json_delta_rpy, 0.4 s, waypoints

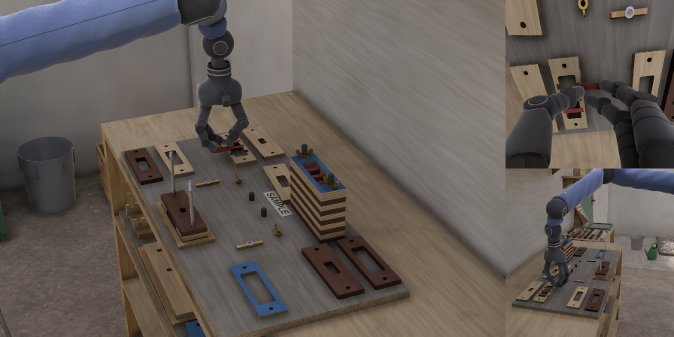R 798 147 72, -1 1 -100, -99 17 1, 13, tips 0 -20 176, 15 27 179, -15 3 175. Base. Camera 200 -1721 1025, 30 83 -47, 93 -36 -3

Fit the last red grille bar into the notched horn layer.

{"arm": {"position": {"x": -21.6, "y": 0.5, "z": -25.0}, "rotation": {"roll": -0.1, "pitch": 0.4, "yaw": 0.0}, "grip": 0.00, "thumb": {"thumb_x": 0.0, "thumb_y": 8.3, "thumb_z": -3.1}, "index": {"index_x": 0.0, "index_y": -11.2, "index_z": -3.3}, "middle": {"middle_x": 0.0, "middle_y": -0.3, "middle_z": -0.2}}}
